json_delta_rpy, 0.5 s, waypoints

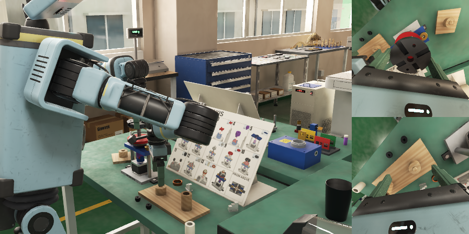R 312 -202 91, 0 0 -100, 47 88 0, 107. L 380 0 225, 1 0 -100, 71 70 1, 94. Base. Camera -389 -1135 643, 62 73 -28, 76 -65 -2

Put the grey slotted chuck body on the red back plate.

{"right": {"position": {"x": -0.4, "y": -0.1, "z": 0.8}}, "left": {"position": {"x": -4.1, "y": -1.8, "z": -2.0}, "rotation": {"roll": -0.1, "pitch": 0.0, "yaw": 0.0}, "grip": 0.76}, "base": {"forward": 0.2, "left": 0.1, "turn_left": 0.0}}
